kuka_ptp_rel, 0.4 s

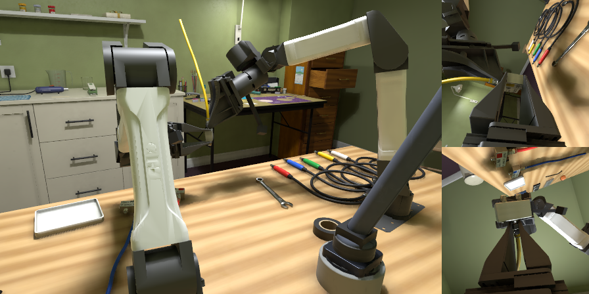R joints 25 11 97 25 42 -25, 413 -10 181, 13 88 -45, -97 22 14, 12. L joints 16 31 117 -56 10 98, 389 20 160, -12 -99 -1, -17 3 -99, 27. Camera -194 421 363, 76 -58 -31, -60 -80 2

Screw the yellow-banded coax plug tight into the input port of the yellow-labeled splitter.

R: PTP_REL {A1 10.75, A2 -8.91, A3 9.01, A4 -9.49, A5 36.39, A6 25.44}
R: GRIP(8.9)
L: PTP_REL {A1 -0.47, A2 0.00, A3 0.00, A4 -0.21, A5 -0.29, A6 -0.01}
L: GRIP(17.0)
